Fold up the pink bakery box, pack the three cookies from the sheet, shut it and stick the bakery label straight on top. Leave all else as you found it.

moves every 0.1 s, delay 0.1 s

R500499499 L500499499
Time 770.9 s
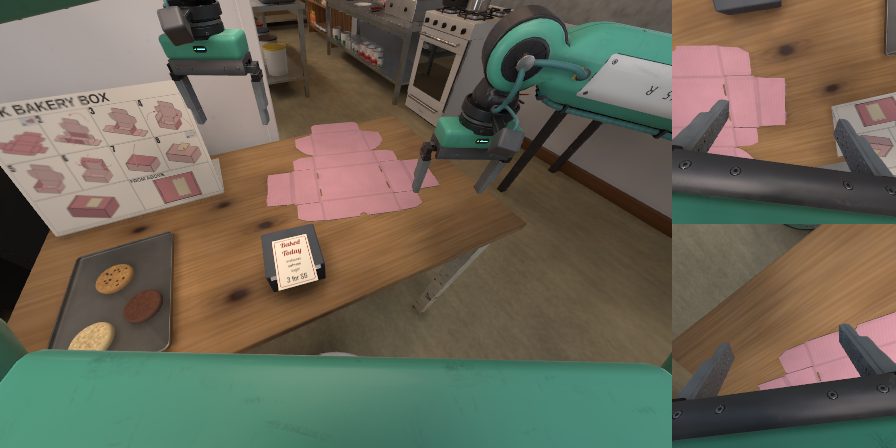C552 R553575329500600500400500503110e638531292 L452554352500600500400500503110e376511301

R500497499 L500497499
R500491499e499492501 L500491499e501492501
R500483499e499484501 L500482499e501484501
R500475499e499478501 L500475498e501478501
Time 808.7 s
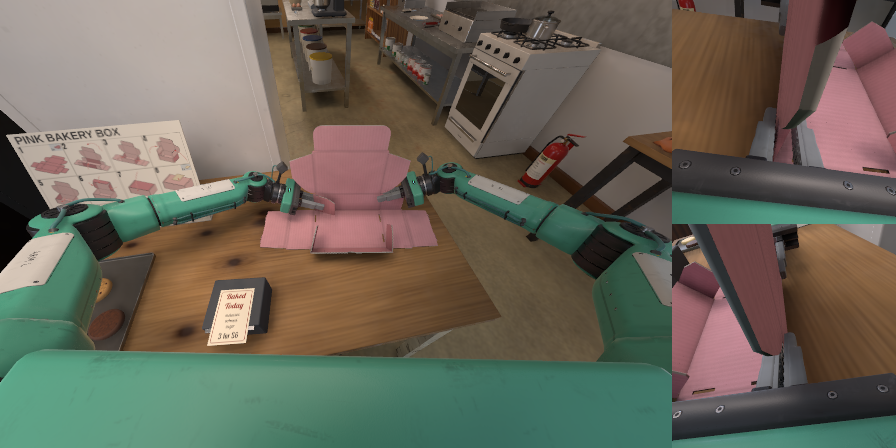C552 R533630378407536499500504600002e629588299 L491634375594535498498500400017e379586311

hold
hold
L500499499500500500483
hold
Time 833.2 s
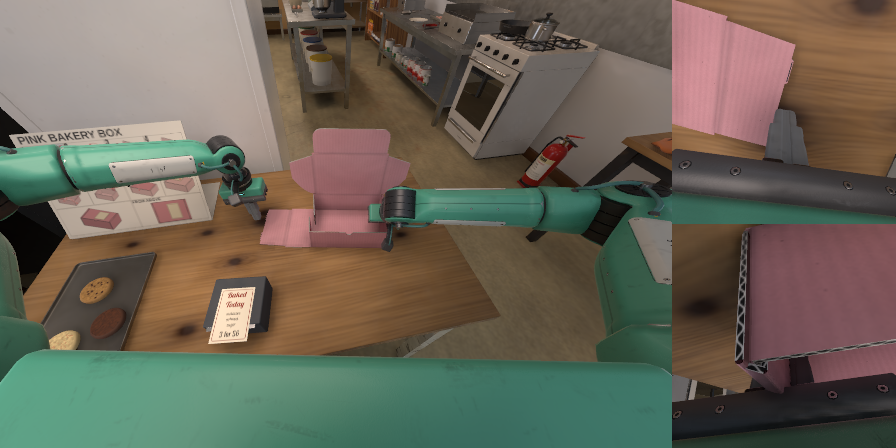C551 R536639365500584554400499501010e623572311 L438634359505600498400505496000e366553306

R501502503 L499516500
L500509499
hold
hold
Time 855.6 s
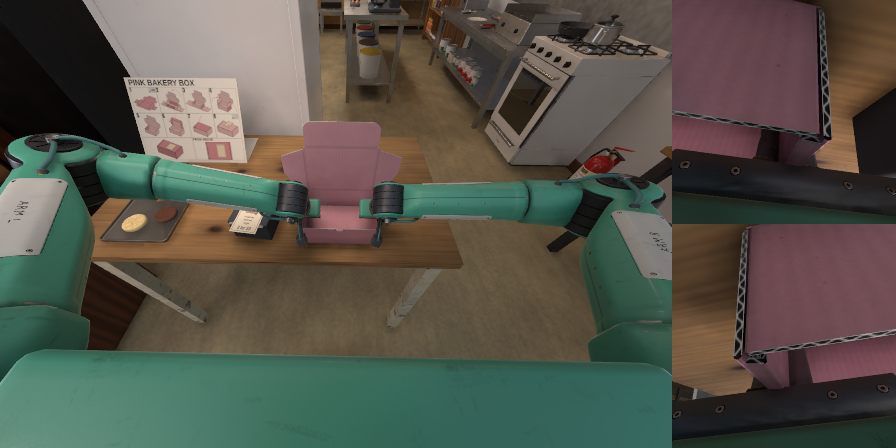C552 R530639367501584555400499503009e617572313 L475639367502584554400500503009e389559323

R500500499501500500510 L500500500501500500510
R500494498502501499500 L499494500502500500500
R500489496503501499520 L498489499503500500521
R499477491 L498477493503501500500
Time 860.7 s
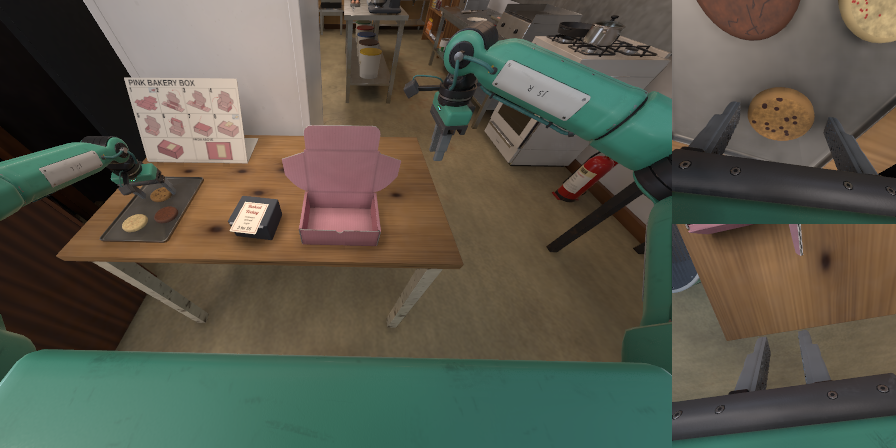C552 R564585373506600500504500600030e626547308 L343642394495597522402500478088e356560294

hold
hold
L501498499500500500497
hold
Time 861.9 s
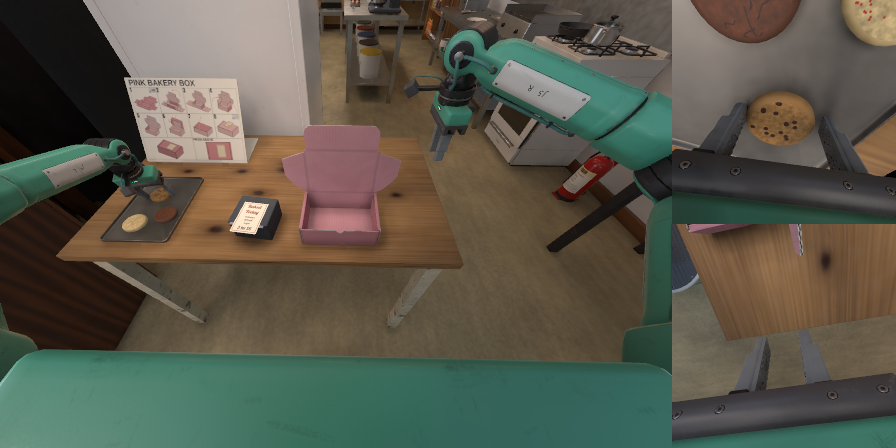C552 R564585373506600500504500600030e626547308 L343643394495597522402500478073e357561294

L501498499500500500497
hold
L501498499500500500497
hold
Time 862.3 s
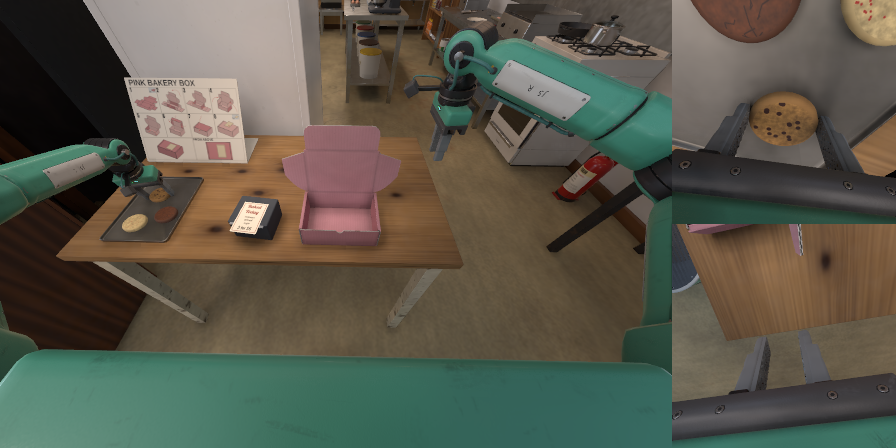C552 R564585373506600500504500600030e626547308 L343643394495597522402500478069e357561294

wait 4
L501498498
hold
hold
hold
L501490499
L503481498
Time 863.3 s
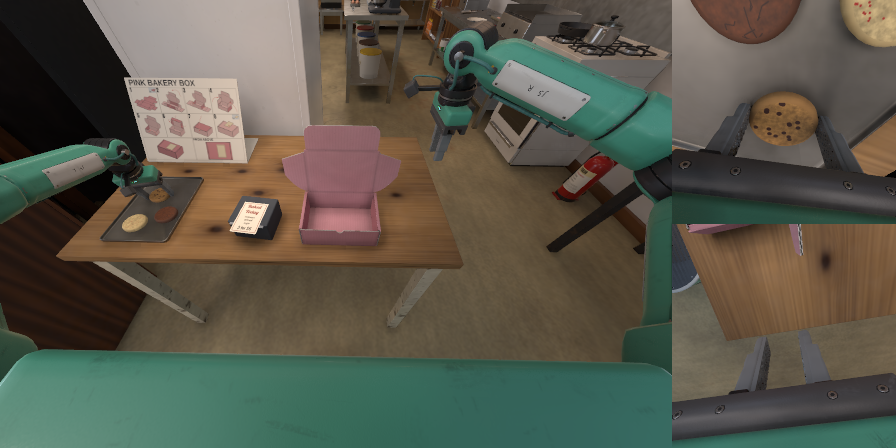C552 R564585373506600500504500600030e626547308 L343643394495597522402500478069e356560294

L509474496
L518472494
L532475491500502500500
L544479487500503500500
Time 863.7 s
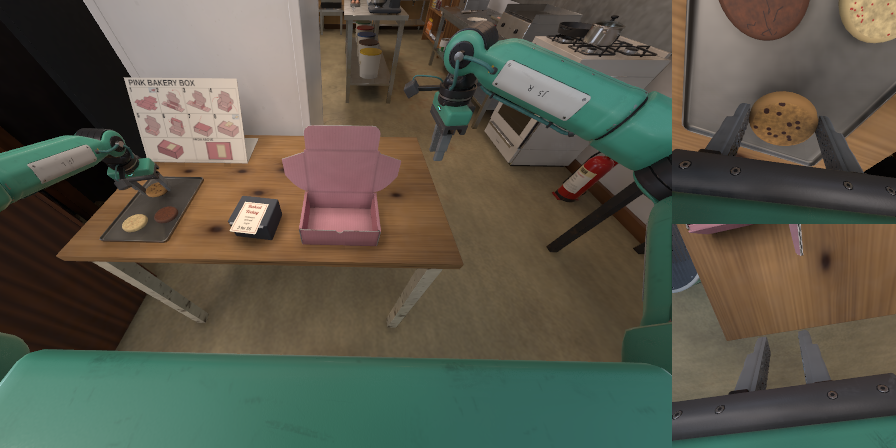C552 R564585373506600500504500600030e626547308 L348633393495597522402500478069e353555290

L552481485500503500500e496486493
L554480485500503500500e498487496
L554481485500503500500
L554481485499503500500
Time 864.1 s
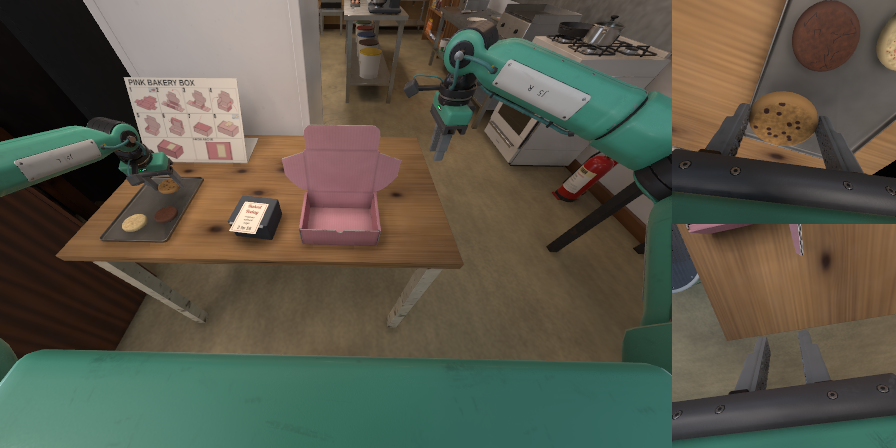C552 R564585373505600499504500600030e626547308 L369625387496597523401500483069e351550286

L553482485499503499500
L554481485500503499500
L554482484500503500500e507490510
L555483482499503500500
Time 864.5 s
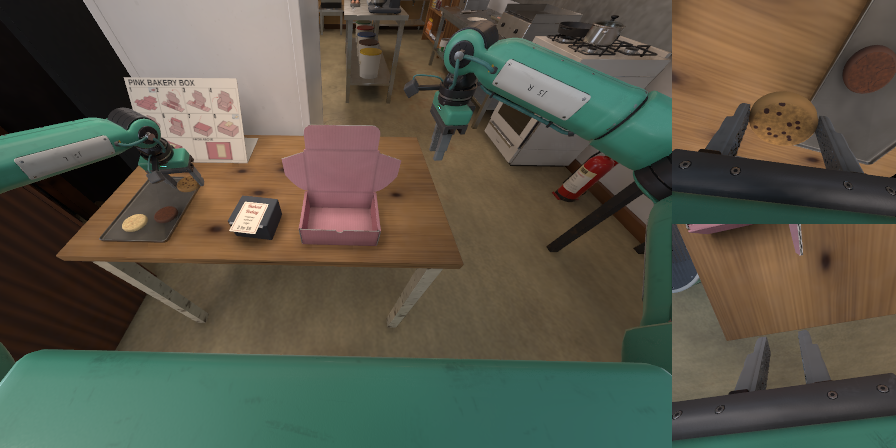C552 R564585373506600499504500600030e626547308 L391618381497597523401500487069e352547287

L556485481
L558488478500502499500
L560490475500503499500
L561493473e515491520
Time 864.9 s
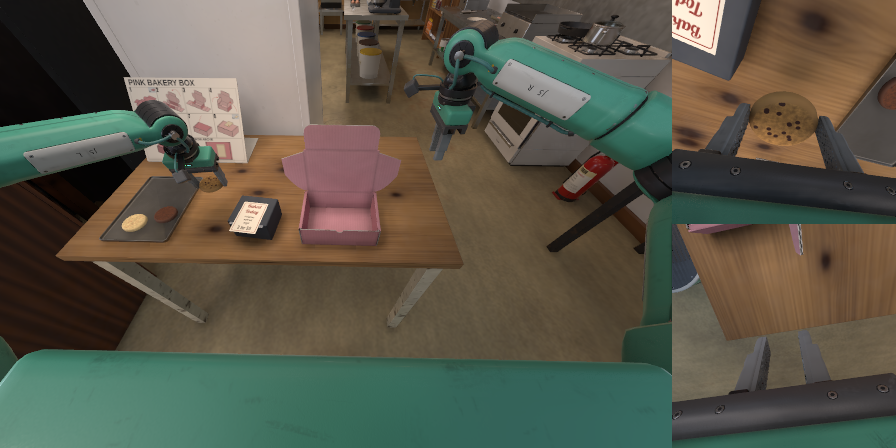C552 R564585373505600499504500600030e626547308 L414612372498597523400500490069e356544292

L562495477500502500500e522489527
L563497481500503500500e528490532
L564501488499503500500e533494536
L566503494499503499500e540497540
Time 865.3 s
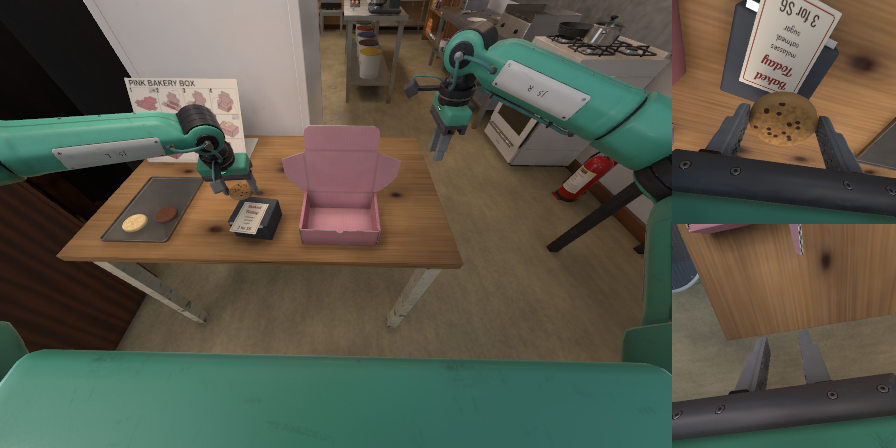C552 R564585373505600500504500600030e626547308 L440611363498597523400500494069e366540304

L566505498500503499500e547499541
L566506501500503500500e549500539
L567506502500503500500e553501537
L568507501500503499500e557503534
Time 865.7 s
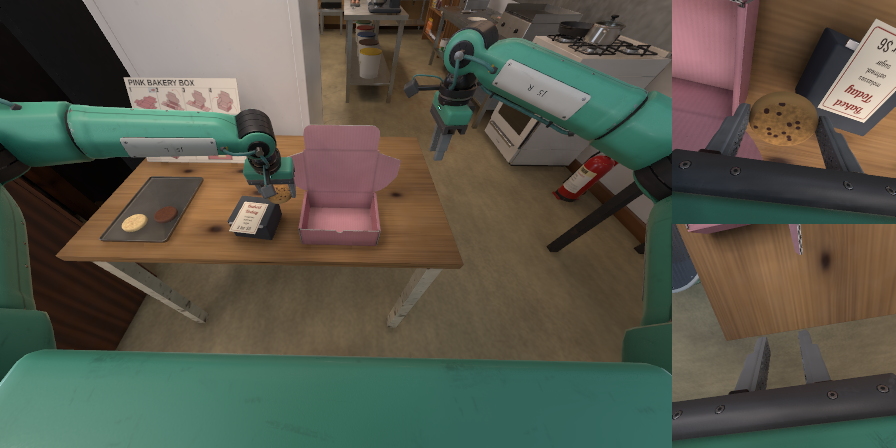C552 R564585373505600500504500600030e626547308 L467613363499597522400499498069e386539320

L567507501500503499500
L565506502501503500500
L555505501501503500500
L542504500
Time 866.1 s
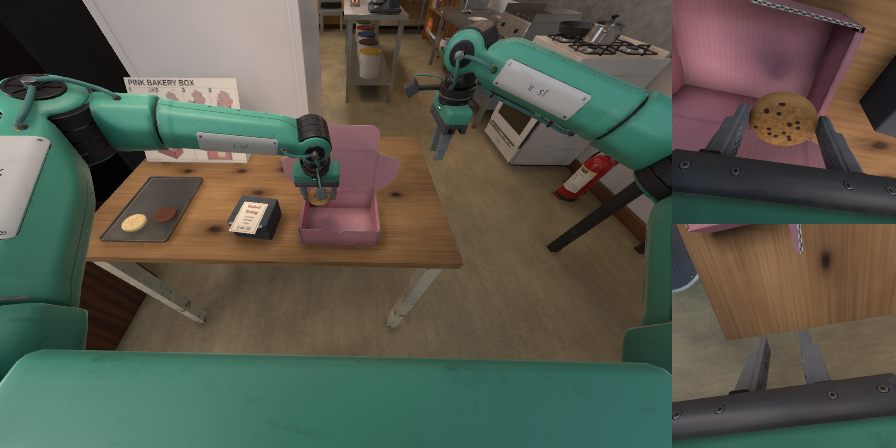C552 R564585372505600500504500600030e626547308 L494617364500597522400499502069e410541330

L522501500500501499500
hold
L499499500
hold
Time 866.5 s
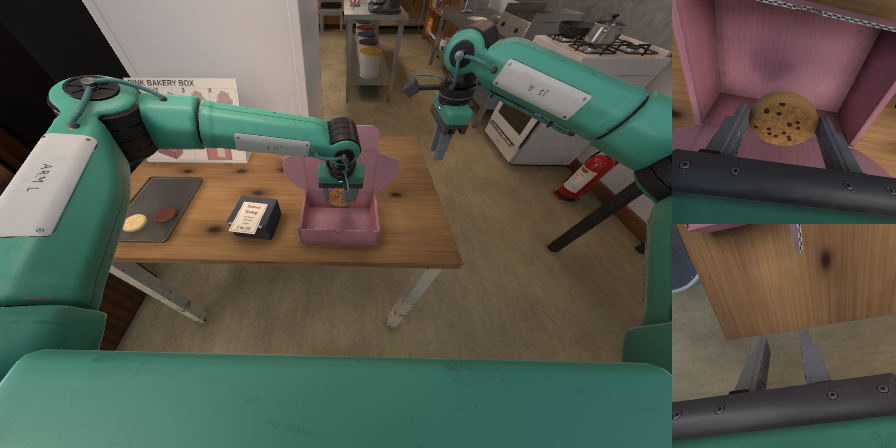C552 R564585372505600500504500600030e626547308 L503617364500598522400500503069e415542332

L499501499
L499508501
L499517504
L499526506
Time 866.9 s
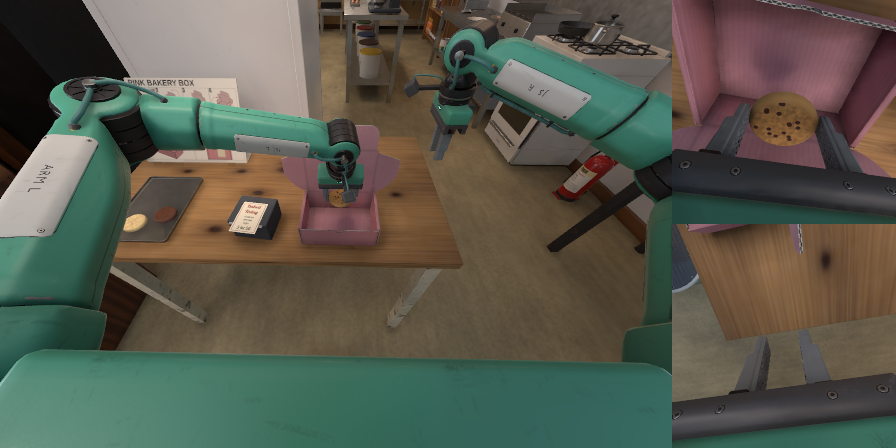C552 R564585373505600500504500600030e626547308 L503620365501598522400500503069e415544332

L499533507
L499535507
L499532507
L499526505
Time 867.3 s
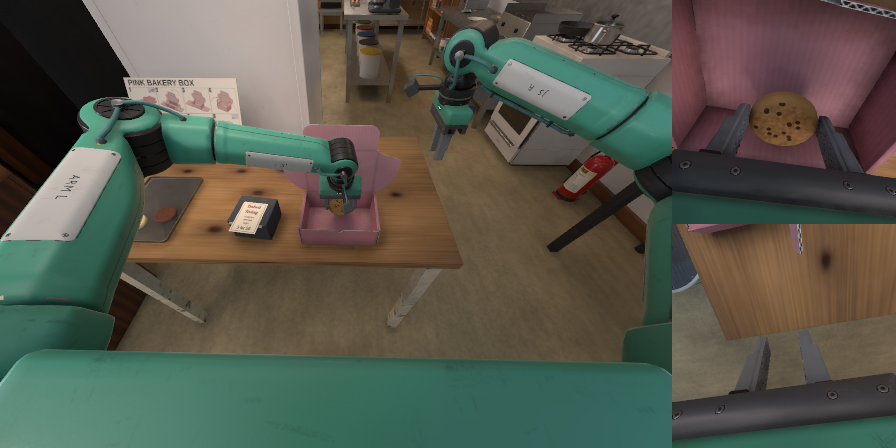C552 R564585372505600500504500600030e626547308 L503634368501598522400500503069e418552333

L499520504e505509501
L500513502e504507502
L500508501501500500509e503505501
hold
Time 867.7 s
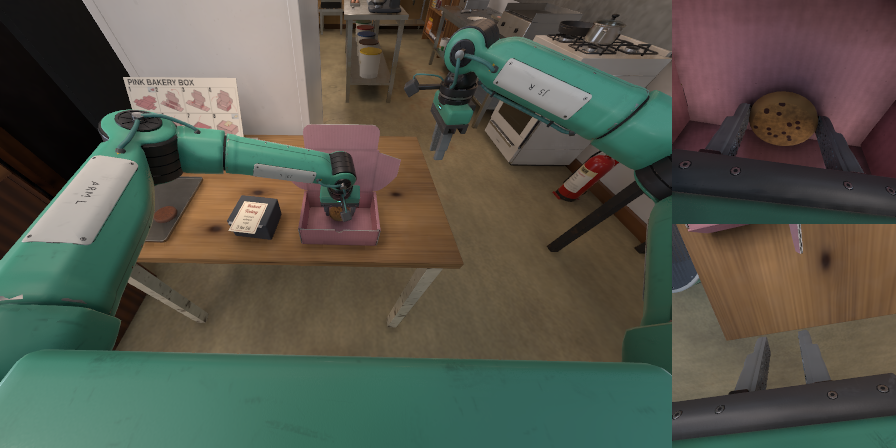C552 R564585372505600500504500600030e626547308 L503642370501598522400500503071e419556333

L499501499
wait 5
L498499499
L497499499
hold
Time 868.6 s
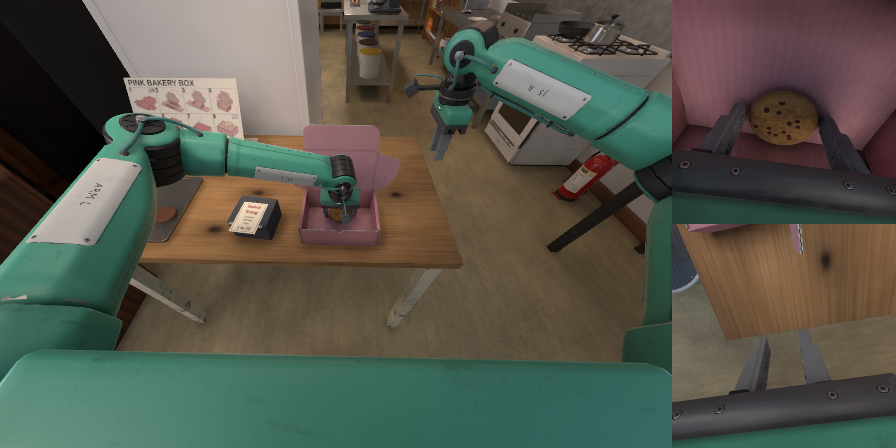C552 R564585372505600500504500600030e626547308 L502643370501597523400500503078e419556333

hold
hold
L500491498
L500482496
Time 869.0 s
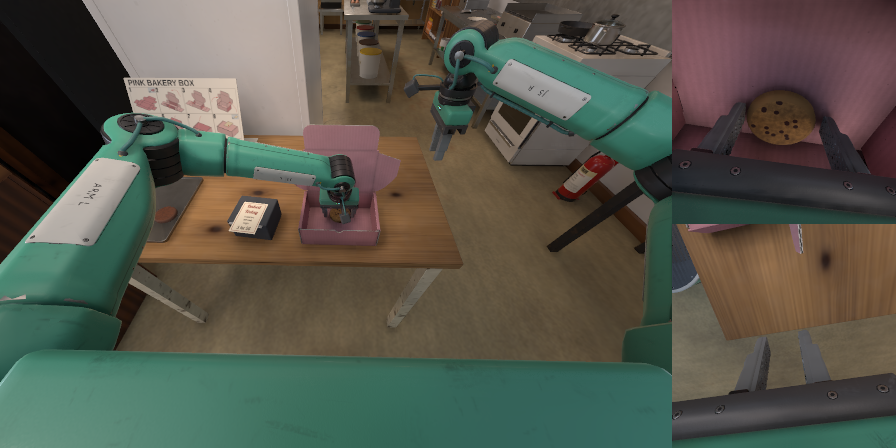C552 R564585372505600500504500600030e626547308 L502642370501597523400500503078e419555333

L499469493
L498460489
L497451488
L493451488499499500500
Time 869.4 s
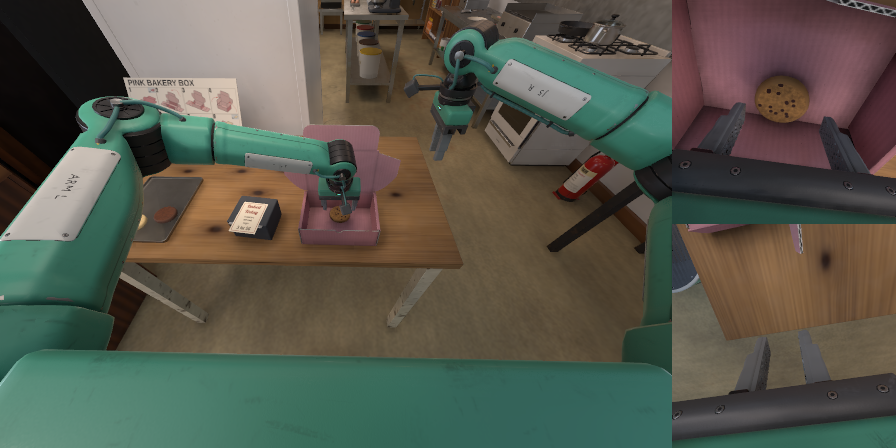C552 R564585372505600500504500600030e626547308 L502626366501597523400500503078e415546332

L476461490498494499500
L455474492498489498500
L439485495497485498500
L431491496497484498500e447494476
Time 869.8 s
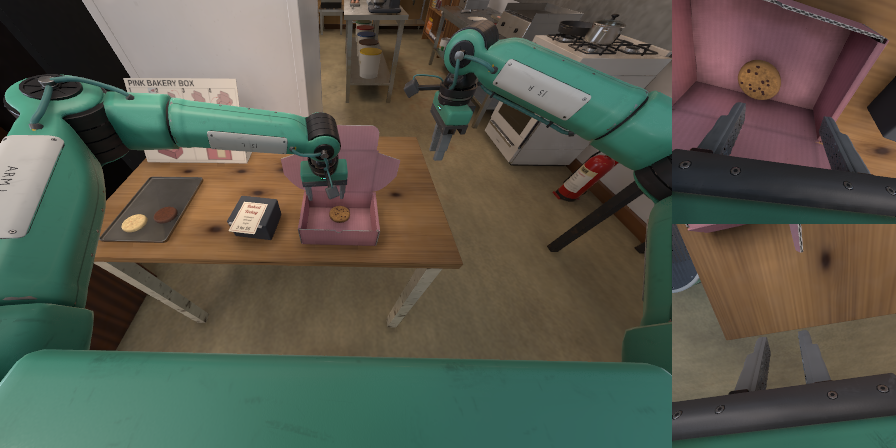C552 R564585373505600500504500600030e626547308 L486614364500598521401502490078e399540327

L427494496497483498500
L428494496497482499503
L427495497497482499500
L427495497496482498500
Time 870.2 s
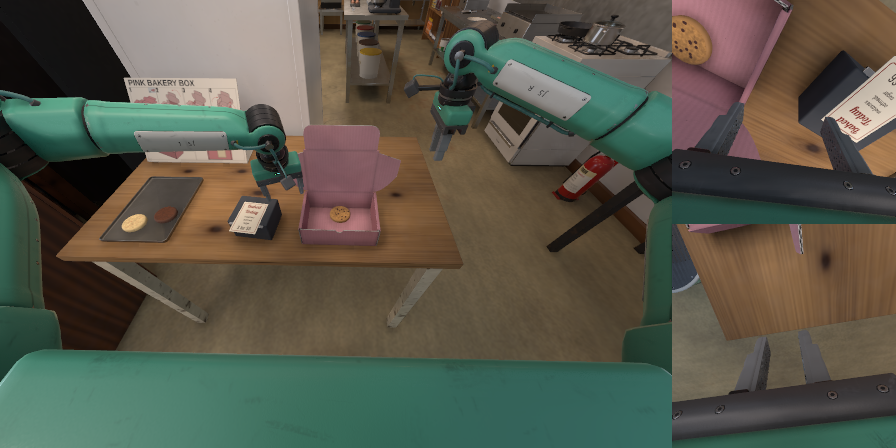C552 R564585373505600500504500600030e626547308 L456612363498599516406503465081e376540313

L427497497496482498500e456506461
L427498499497483499500e463503462
L429500500497483499500
L432501501497484499500
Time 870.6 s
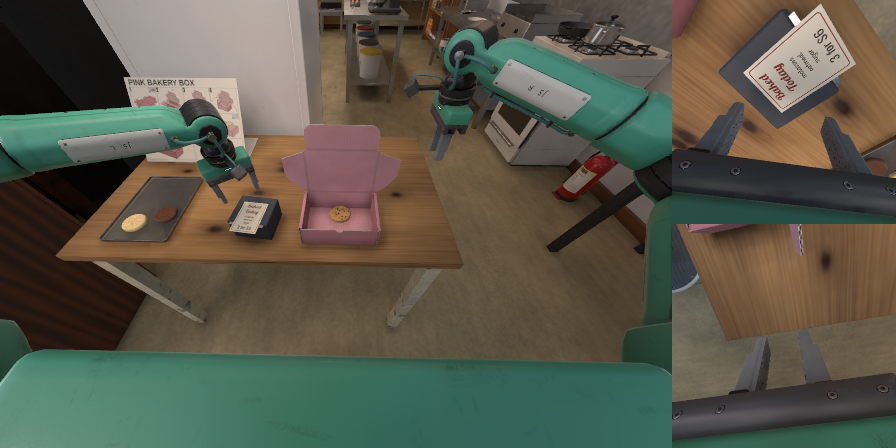C552 R564585373505600500504500600030e626547308 L426611362497599511418504442081e359542296

L438504503498485499500
L444507504498487499507
L451510504498489499500
L455512505498489499500e493505489
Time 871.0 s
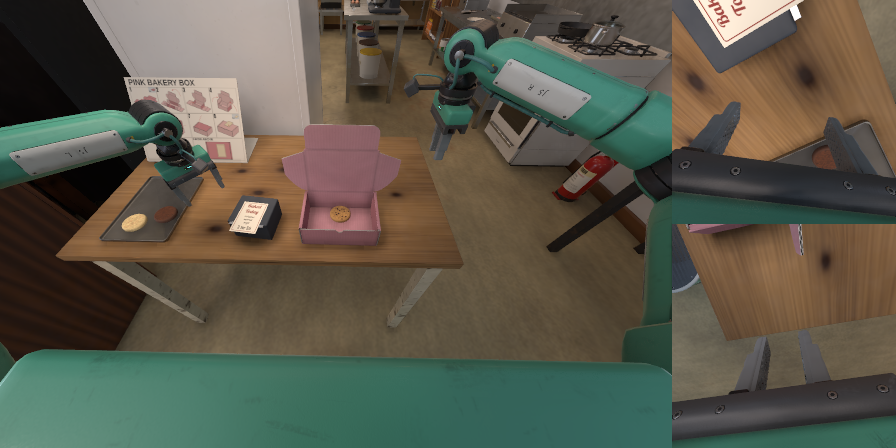C552 R564585373505600500504500600030e626547308 L402614364498600506431503428088e351546285

L459513505499490500500e495504492
L460513505499490500500e496506494
L462514505499491499500e497505495
L461514506499491499500
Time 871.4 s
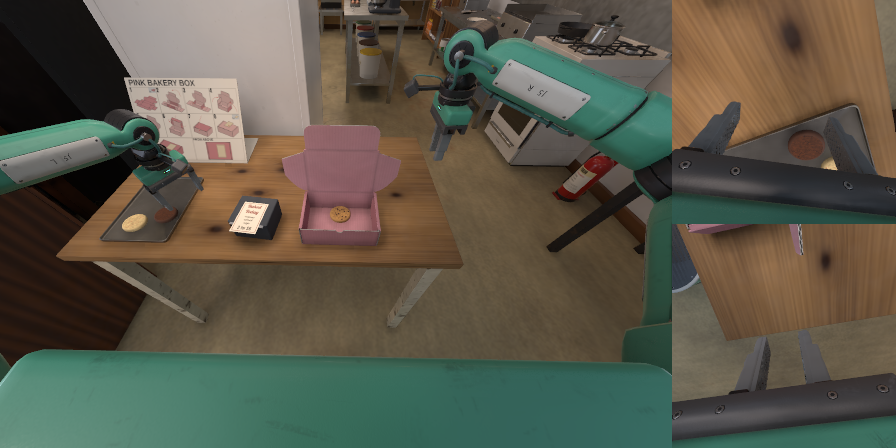C552 R564585373505600500504500600030e626547308 L386621367499600504442502418088e349548282

L461513506499490499500
L461513505499490500500
L461513505499491500500
L462513505499491499500
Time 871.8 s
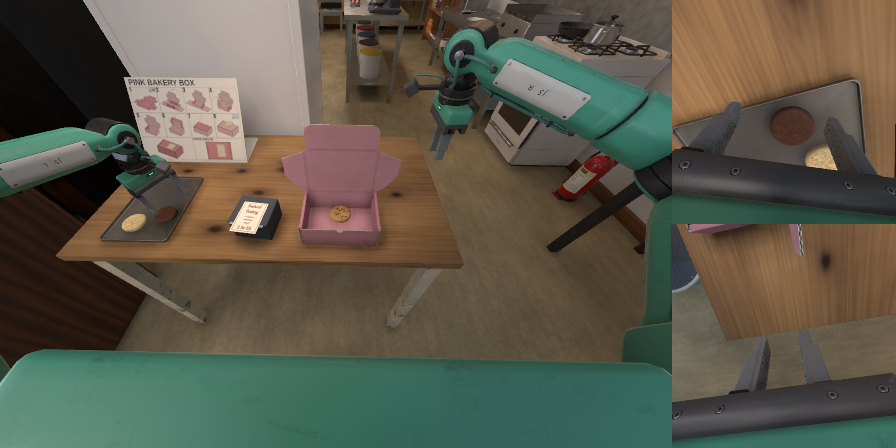C552 R564585373505600500504500600030e626547308 L369626370499600502454501411088e348551281

L468511505499492499500
L475508504499494500500
L487503501
L496500499500499501500
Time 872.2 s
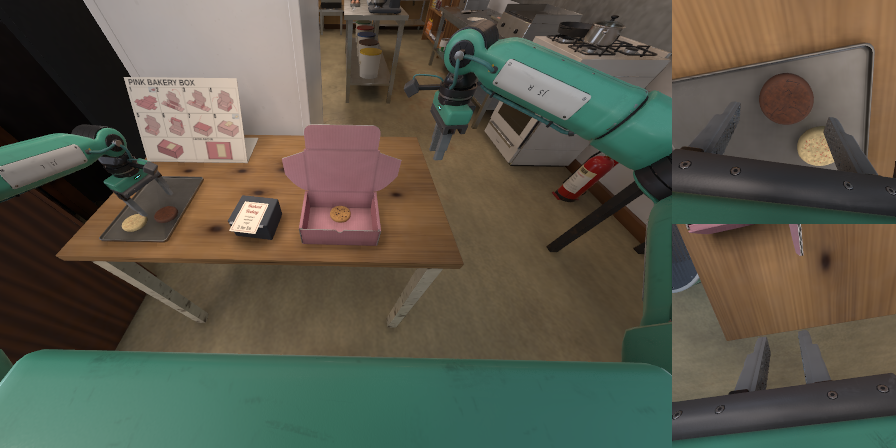C552 R564585373506600500504500600030e626547308 L358631372501600500462500408088e349553282

L500498499
hold
L501499499
L502504498
L503510496500499500500
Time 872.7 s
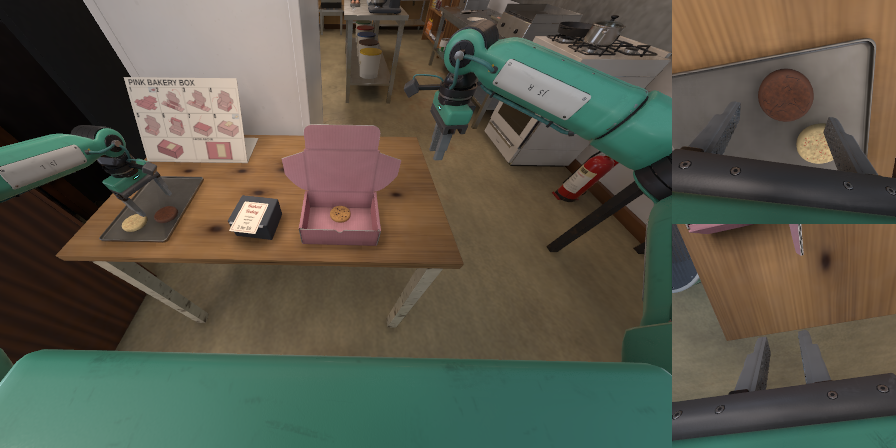C552 R564585373505600500504500600030e626547308 L358631372500600500462500407088e349553282

L504516496
L505518496
L504517497e503504505
L502515498e503503505
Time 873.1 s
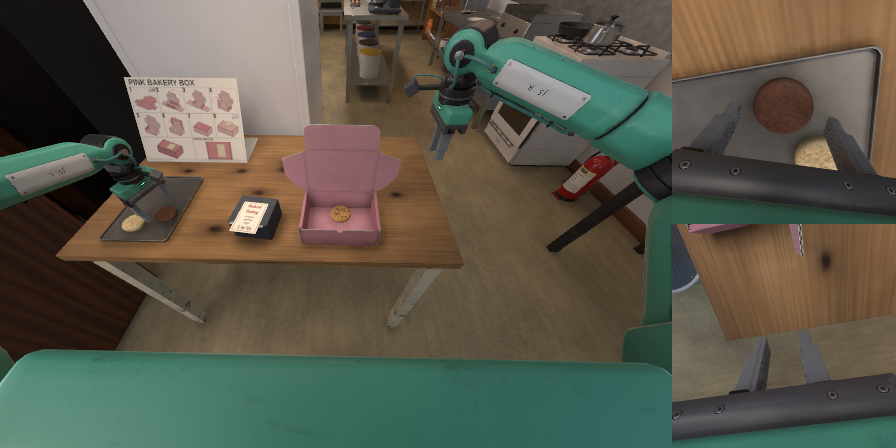C552 R564585373506600500504500600030e626547308 L359638370500600500463500407088e349555282

L501511499e503502505
L501508499
hold
hold
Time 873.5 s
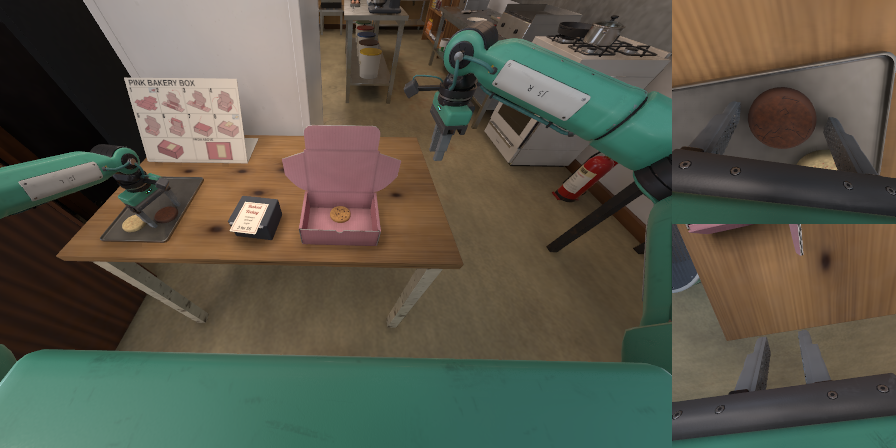C552 R564585373506600500504500600030e626547308 L360643370500600500463500407088e350556283

L501498499501500500500
L501498499501500500497
hold
L500499499500500500497
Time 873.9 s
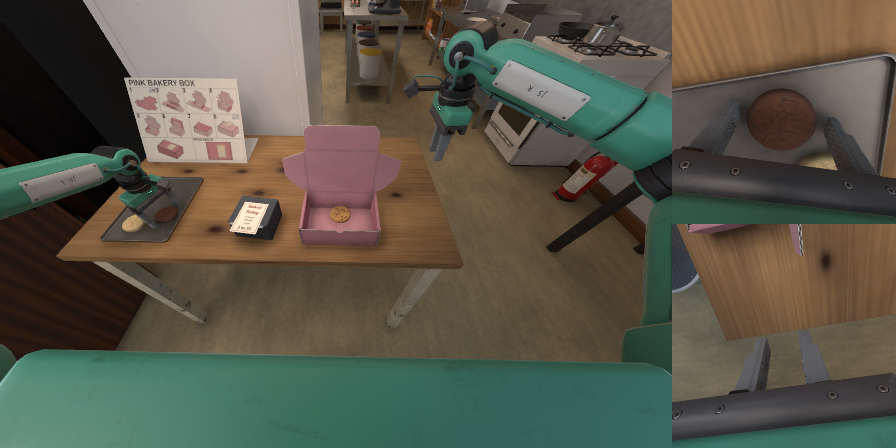C552 R564585373506600500504500600030e626547308 L360643370500600500463500407085e349556283

hold
L501499499500500500497
hold
L501498499500500500497
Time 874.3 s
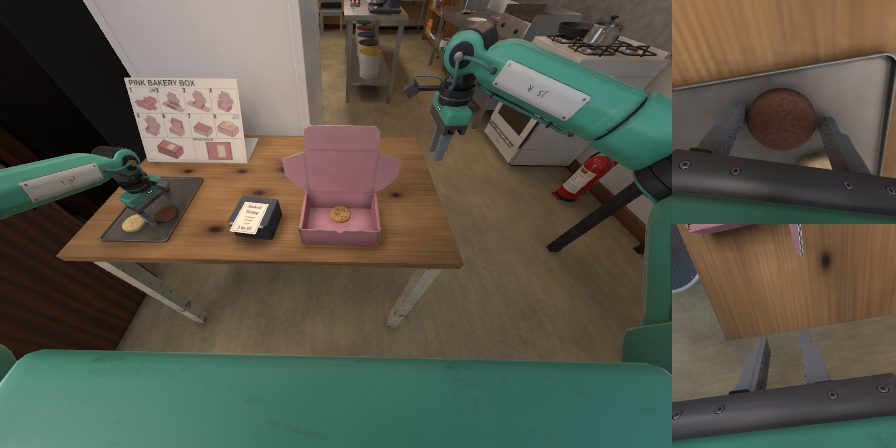C552 R564585373505600500504500600030e626547308 L360643370500600500463500407079e350556283

hold
L501498499500500500497
hold
L501499499500500500497
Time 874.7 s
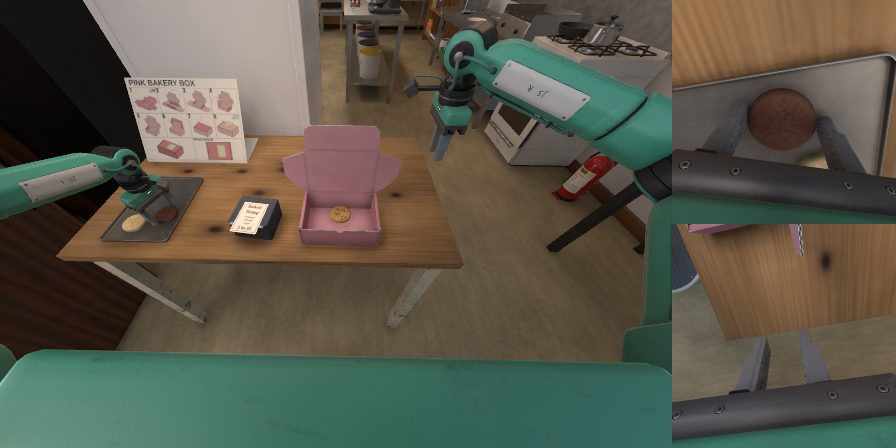C552 R564585373506600500504500600030e626547308 L360643370500600500463500407073e350556283

hold
L500499499500500501497
hold
L501499499500500500500
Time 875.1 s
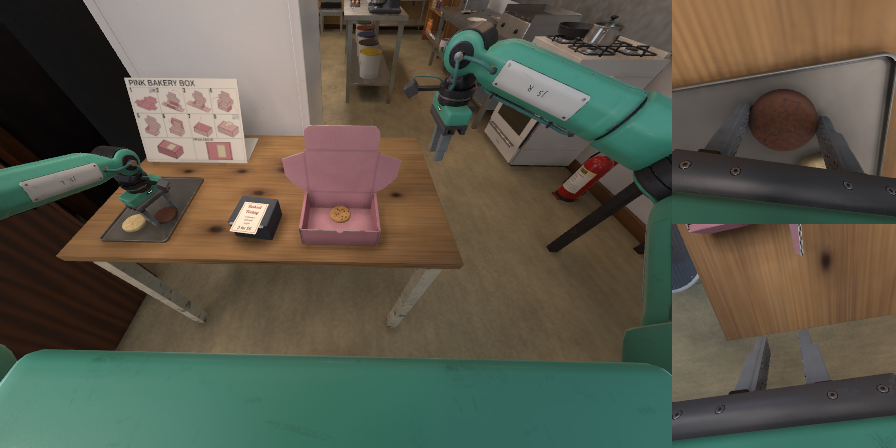C552 R564585373505600500504500600030e626547308 L360643370500600500463500407069e350556283

hold
hold
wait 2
L502499499
hold
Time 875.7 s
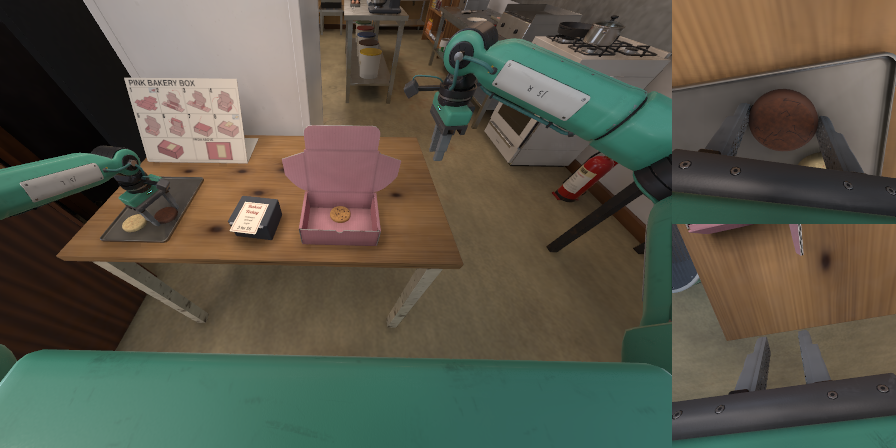C552 R564585373505600500504500600030e626547308 L360643370500600500463500407069e350556283

hold
hold
L501491499
L502483499
L508475498
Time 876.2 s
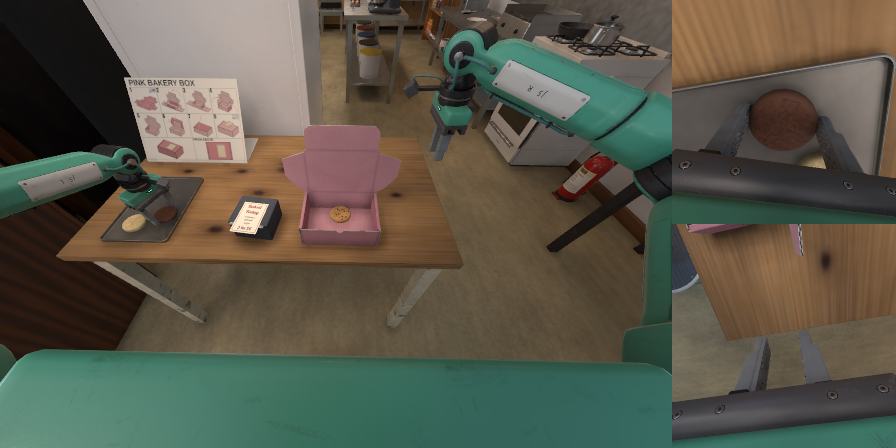C552 R564585373506600499504500600030e626547308 L360640370500600500463500407069e349555283

L516471497500499500500
L529472496500498500500
L541475496500497500500
L549477496500497500500e505489508
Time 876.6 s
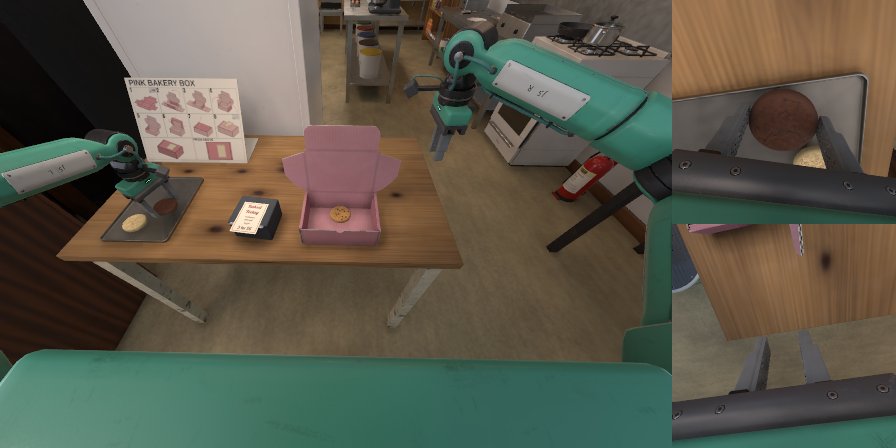C552 R564585373506600500504500600030e626547308 L371630369500600500465500406069e349552281

L551477496500496500500
L551477495500496500500
L550477494500496499500
L550478494500497499500
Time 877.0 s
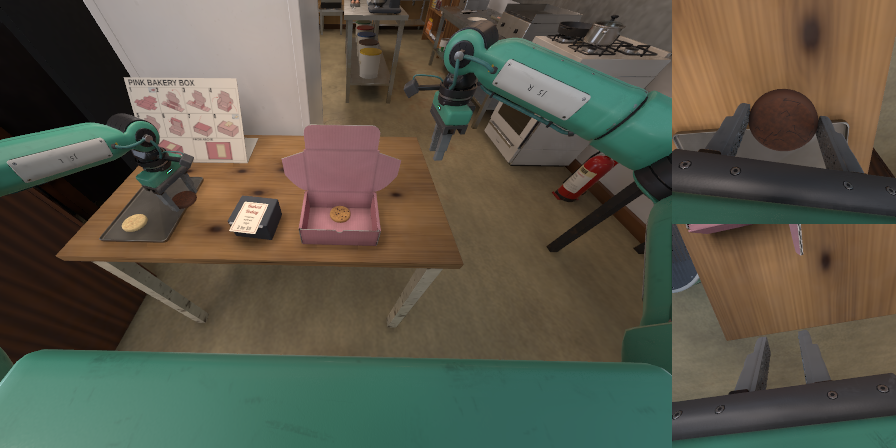C552 R564585373505600499504500600030e626547308 L391621367500600501471501404069e351548285

L552479494499497499500e512489518
L554482494499497500500e516488523
L556486493500496500500e518489524
L558491491500496500500
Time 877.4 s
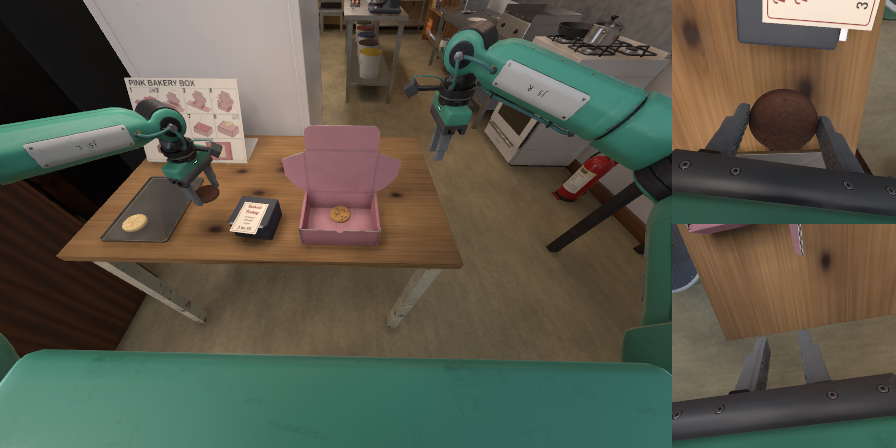C552 R564585373506600499504500600030e626547308 L413613365500600500475500403069e356543293

L560495489500496500500
L562498488500496499500
L563499488500496499500e529494531
L564499488500496499500e534493533
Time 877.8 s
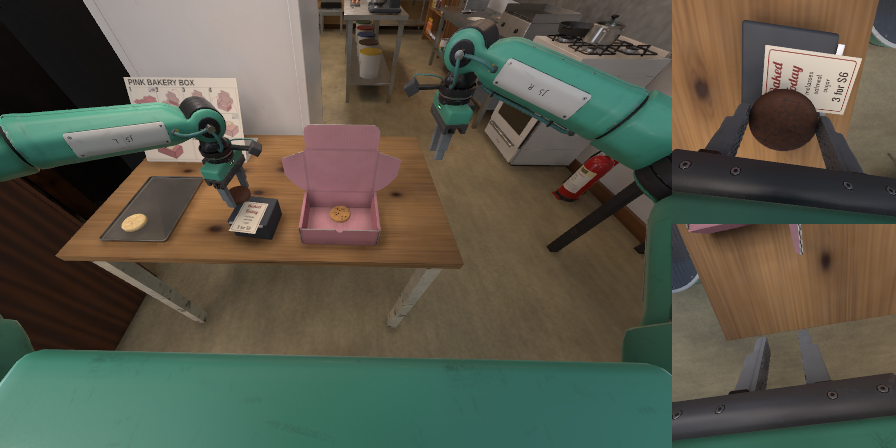C552 R564585373505600500504500600030e626547308 L438612360500600500481500402069e367541304

L564499489500496500500e537494533
L563500490500496500500e541497533
L562501492500497499500e543498531
L563503494500497499500e546500530
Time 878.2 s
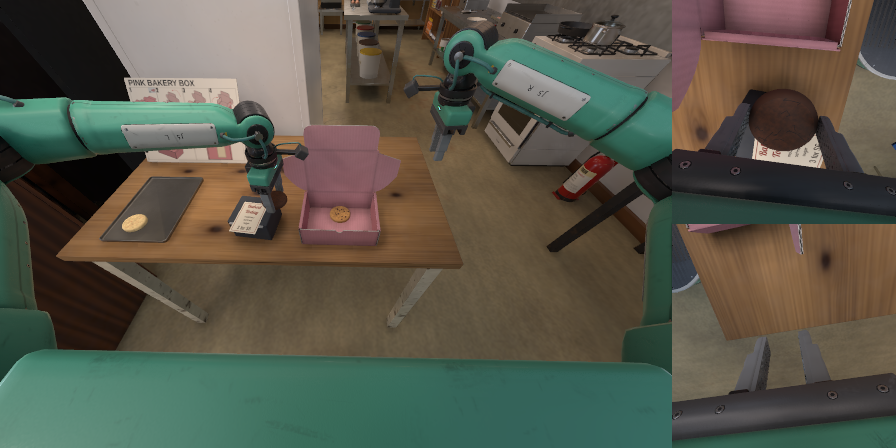C552 R564585373505600500504500600030e626547308 L464613357500600500487500401069e383539317

L562504497500496499500e551502529
L562505500500496500500e554504527
L562506502500496500500e557504524
L563506502500497499500
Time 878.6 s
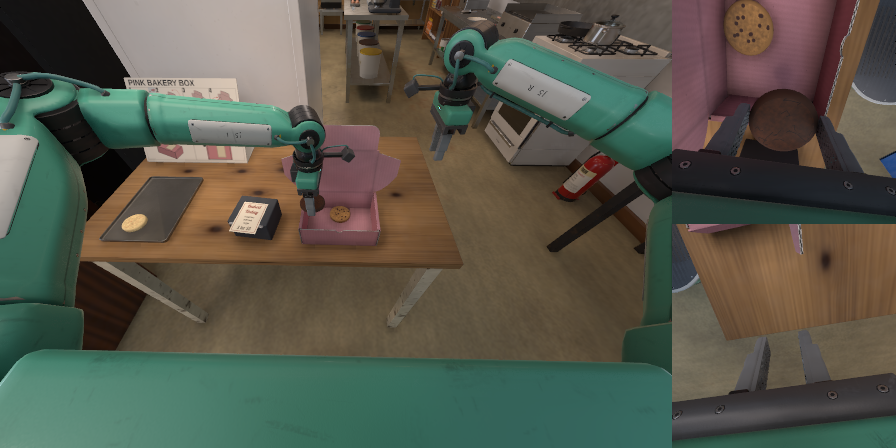C552 R564585372505600500504500600030e626547308 L491615357499600500493500400069e405539328

L560506502501497499500
L551505502501497499500
L539504501
L522502501
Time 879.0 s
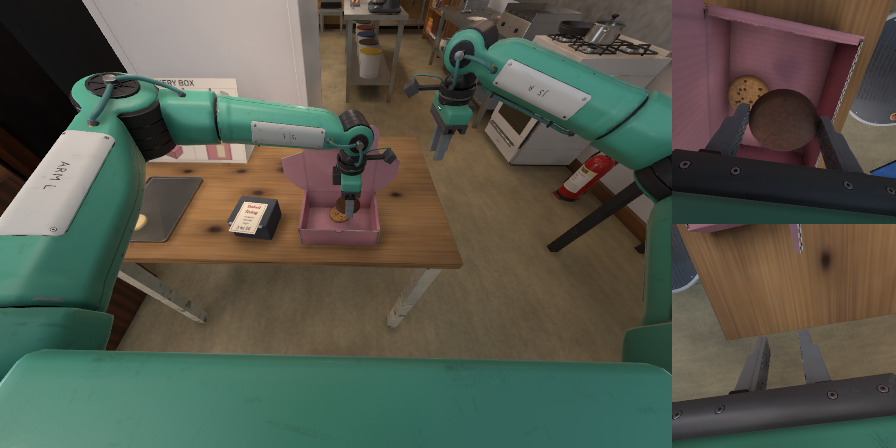C552 R564585372505600500504500600030e625547308 L512618357500600500497500400069e425542333

hold
hold
hold
hold
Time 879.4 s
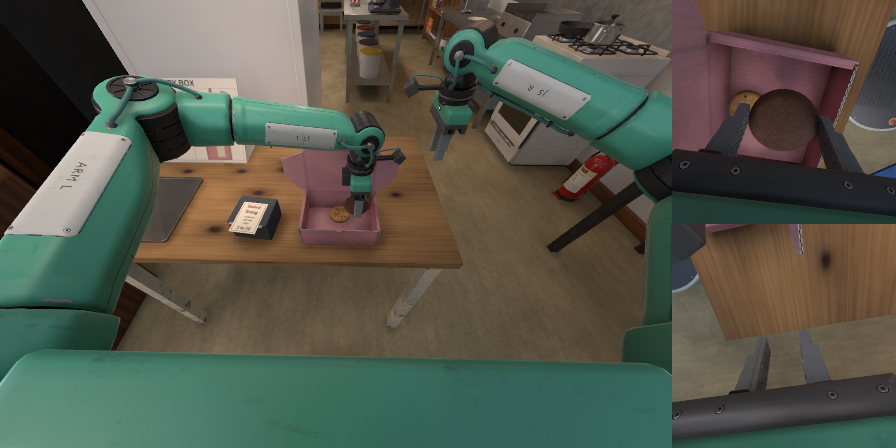C552 R564585372505600500504500600030e626547308 L514618358500600500496500400069e427542334

hold
L498499499500499500500
hold
hold
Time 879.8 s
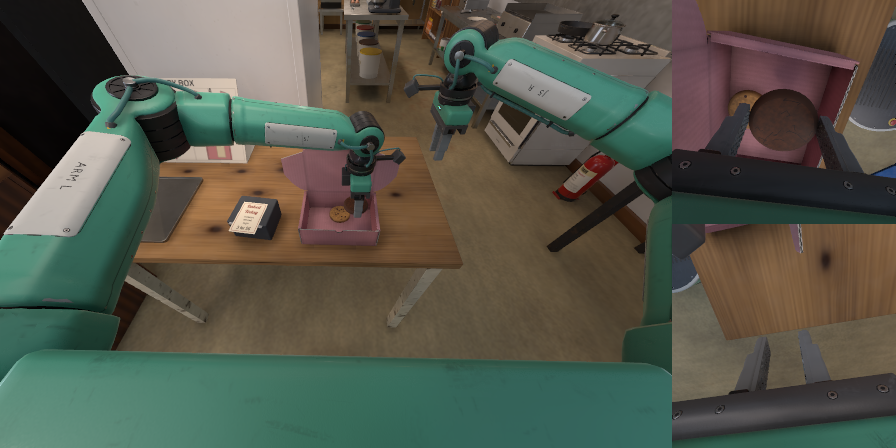C552 R564585372505600500504500600030e626547308 L514618358500600500497500400069e427542334

hold
L499508499
L500518499500501500500
L501528498
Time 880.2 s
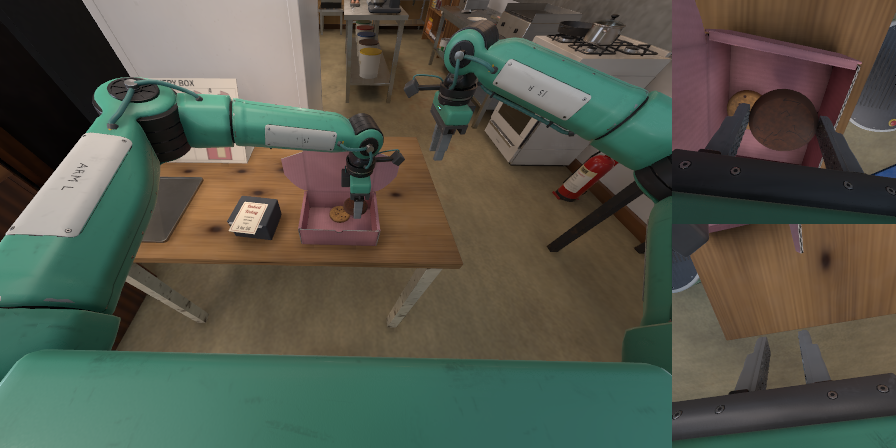C552 R564585372505600500504500600030e626547308 L514622358500600500497500400069e427544334

L501533498
L502534498
L503533498
L502527498
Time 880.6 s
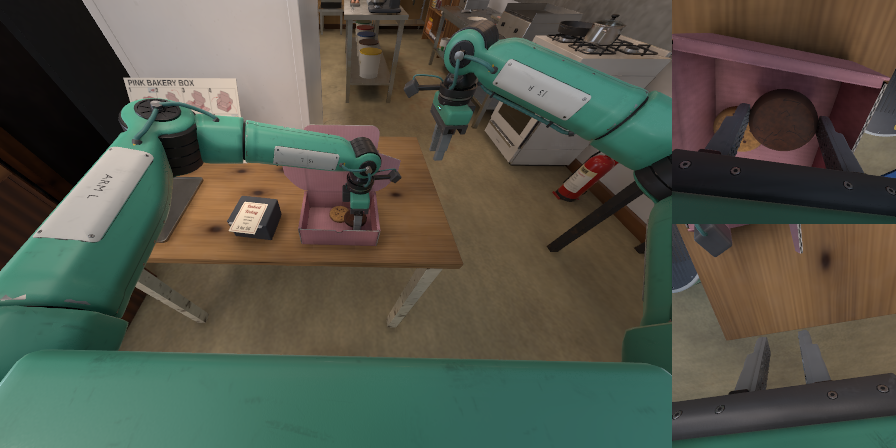C552 R564585372505600500504500600030e626547308 L515636357500600500496500400069e430553335

L501520499
L500513500
L501508499501500500509
L500503499
